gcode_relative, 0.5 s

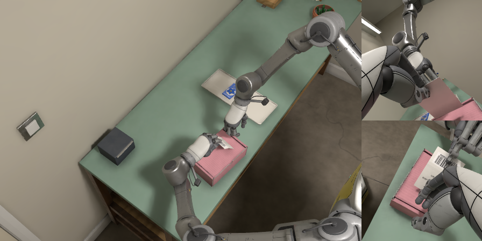R 580 -94 140, -14 -23 -96, 14 96 -25, 25, tips 15 30 134, 25 71 135, 6 71 136, -11 71 132. L 606 30 176, -11 -79 -60, 8 60 -80, 0, tips 18 -45 133, 18 -55 135, 7 -48 68, -11 -47 60. Base. Camera 228 713 1500, 35 -43 -83, -79 -61 -3

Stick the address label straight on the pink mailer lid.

T1 G91 G1 X0.2 Y-0.4 Z-0.1
T2 G91 G1 X4.9 Y4.6 Z-28.8 A2.4 B0.8 C1.3 S0.2
